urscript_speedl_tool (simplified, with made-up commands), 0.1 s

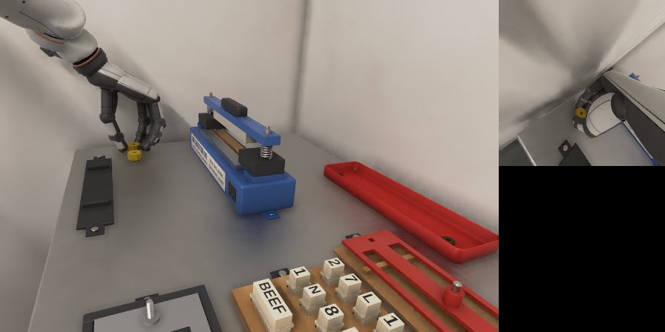R -270 244 721, 0 100 0, 67 0 74, 22, tips 22 43 176, 30 85 178, 6 88 178, -18 82 173, -39 85 155. Base. Camera 266, 2 38 93, 100 -5 0

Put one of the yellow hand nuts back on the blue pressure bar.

speedl(in_tool([-0.006, 0.007, -0.105, 0.00, 0.00, 0.00]), a=5)
rq_move(242)
set_thumb([0.000, 0.000, 0.000])
set_index([0.000, 0.000, 0.000])
set_middle([0.000, 0.000, 0.000])
set_ring([0.000, 0.000, 0.000])
set_little([0.000, 0.000, 0.000])
set_base([0.000, 0.000, 0.00])
